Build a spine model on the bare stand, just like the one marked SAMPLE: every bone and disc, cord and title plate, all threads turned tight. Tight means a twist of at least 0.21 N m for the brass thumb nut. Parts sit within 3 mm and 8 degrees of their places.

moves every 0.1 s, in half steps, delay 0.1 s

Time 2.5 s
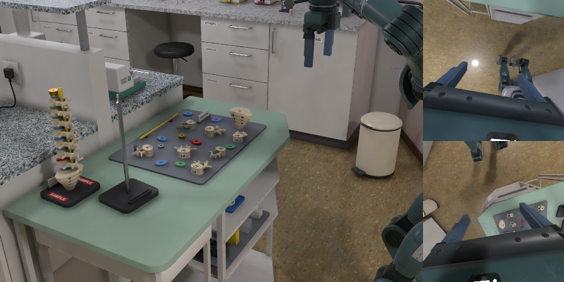C526 R602593655501600500442500418110e672551681 L571600569501600500557499582110e601564503

hold
hold
hold
L500500500 B502500503
B506501510
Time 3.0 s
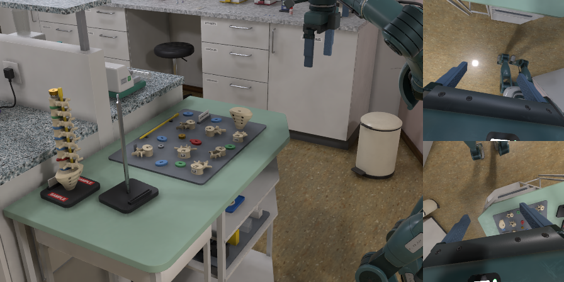C526 R602593655501600500442500418110e672551681 L571600568501600500557499582110e601564503

B511502519
B516503529
B521504538
B526504546
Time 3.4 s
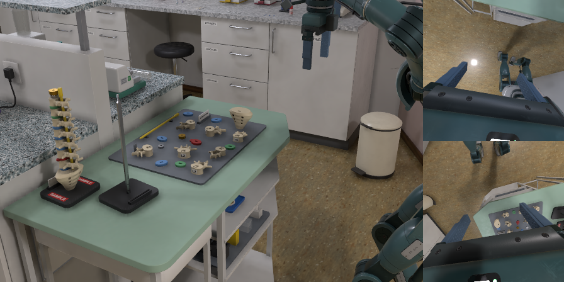C526 R593593651500600500448500415110e663551682 L568600563501600500552499586110e602564501

B530505553
B534507560
B537508566
B540508572
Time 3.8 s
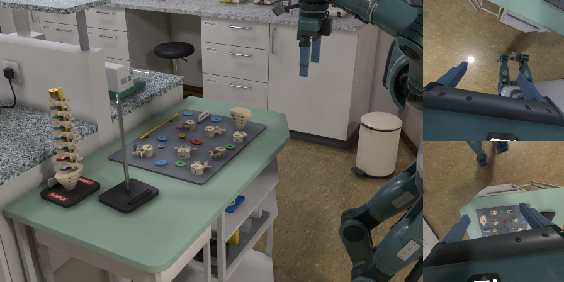C526 R572593641500600500463500407110e638551683 L561600550501600500537499593110e606564494

B542509576
B545510580
B546510582
B546510582
